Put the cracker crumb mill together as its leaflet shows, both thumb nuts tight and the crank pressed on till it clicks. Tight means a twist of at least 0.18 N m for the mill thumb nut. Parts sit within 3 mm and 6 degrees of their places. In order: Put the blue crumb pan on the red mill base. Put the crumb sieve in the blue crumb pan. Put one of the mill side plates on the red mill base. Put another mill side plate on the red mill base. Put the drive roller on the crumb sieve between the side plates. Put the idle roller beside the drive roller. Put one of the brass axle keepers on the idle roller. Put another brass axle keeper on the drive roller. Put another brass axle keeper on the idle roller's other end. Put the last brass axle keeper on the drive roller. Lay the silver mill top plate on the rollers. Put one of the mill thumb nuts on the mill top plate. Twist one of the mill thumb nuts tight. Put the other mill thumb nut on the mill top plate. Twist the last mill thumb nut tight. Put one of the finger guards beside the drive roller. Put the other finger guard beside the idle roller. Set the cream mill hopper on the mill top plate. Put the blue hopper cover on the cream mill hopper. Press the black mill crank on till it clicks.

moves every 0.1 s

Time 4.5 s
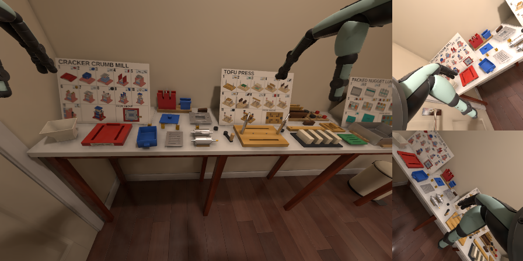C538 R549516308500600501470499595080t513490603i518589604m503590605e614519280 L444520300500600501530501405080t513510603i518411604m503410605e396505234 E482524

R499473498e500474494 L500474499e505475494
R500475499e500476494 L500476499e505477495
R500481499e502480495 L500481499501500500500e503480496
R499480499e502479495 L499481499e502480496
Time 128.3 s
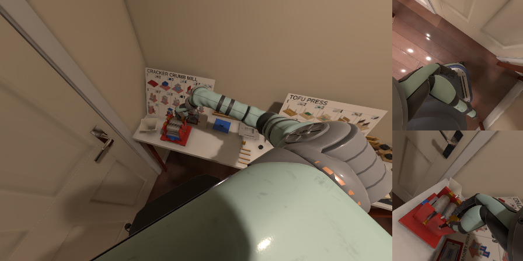C557 R483642359501600500404501527012t512527604i518551605m503552605e570601321 L437738245534551579525414544080t513510603i518411604m503410605e441626200 E471557

hold
hold
hold
R500499500500502502500
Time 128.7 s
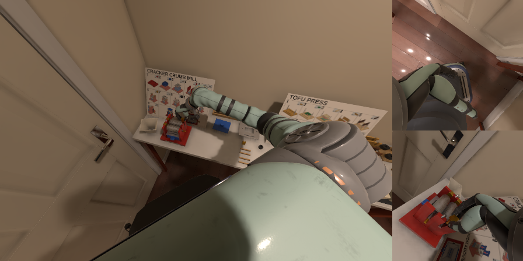C557 R483642359501600500404501527012t512527604i518551605m503552605e570601321 L437738245534551579525414544080t513510603i518411604m503410605e441626201 E471557

R500501500499503503500
R500502499499502502500
R501502499500501501500
R500502499500501501500
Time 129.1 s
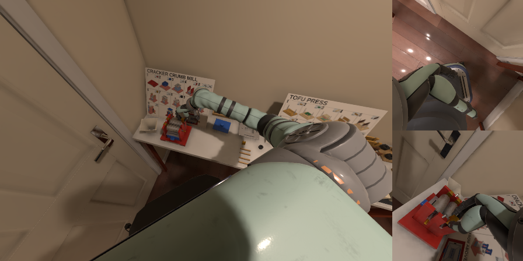C557 R483644359498600499405498530012t512527604i518551605m503552605e571602319 L437738245534551579525414544080t513510603i518411604m503410605e441626201 E471557

R500503499
R500502499
R500501499
hold
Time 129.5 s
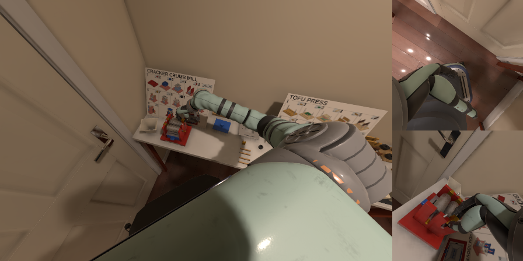C557 R483645359497600499405497531012t512527604i518551605m503552605e571603319 L437738245534551579525414544080t513510603i518411604m503410605e441626201 E471557

hold
hold
R500502499
R500506499
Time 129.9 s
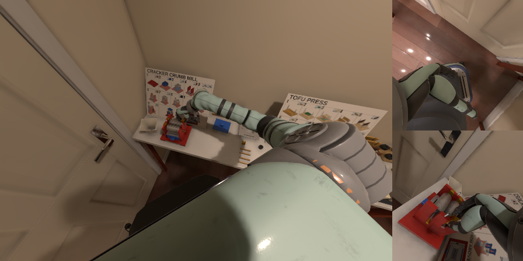C557 R483647359497600499405497531012t512527604i518551605m503552605e571604319 L437738245534551579525414544080t513510603i518411604m503410605e441626201 E471557

R500508500
R500508500
R500505499
R500503499t502511496i500492497m500496498
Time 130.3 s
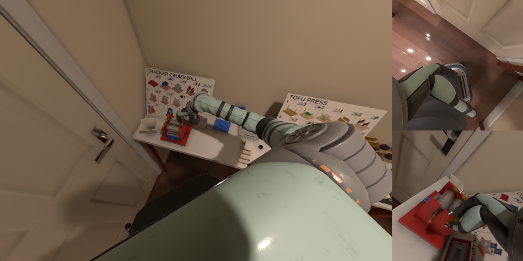C557 R483650359497600499405497531012t513527604i518551605m503552605e570605318 L437738245534551579525414544080t513510603i518411604m503410605e441626201 E471557

Rt501504499i500497499m500499499
Rt500499500i500501500m500501500
R501499499t500499500i500501500m500502500
Rt500498500i500502500m500502500
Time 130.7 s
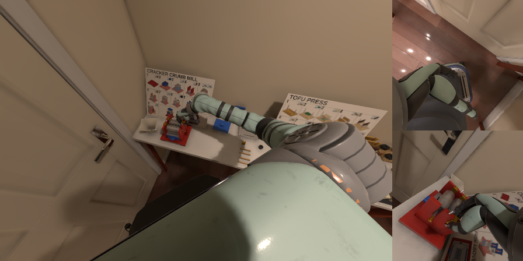C557 R483650359497600499405497531016t513525604i518553606m503554605e570605317 L437738245534551579525414544080t513510603i518411604m503410605e441626201 E471557

Rt500498500i500502500m500503500
Rt500496500i500504500m500504500
Rt500498500m500502500
Rt500498500i500504500m500502500
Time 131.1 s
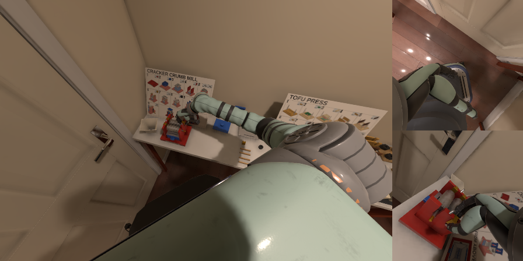C557 R483650359497600499405497531022t513522604i518556606m503557605e570605317 L437738245534551579525414544080t513510603i518411604m503410605e441626201 E471557

hold
hold
hold
R500492499
R501485499t500498501m500501501
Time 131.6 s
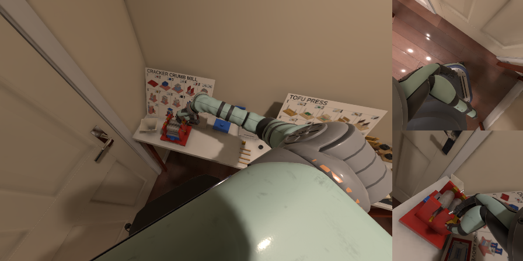C557 R483650359497600499405498531024t513521604i518558606m503558605e570605318 L437738245534551579525414544080t513510603i518411604m503410605e441626201 E471557

R504479499t500498501
R511476499t500499500
R525482497500501500500
R540491495
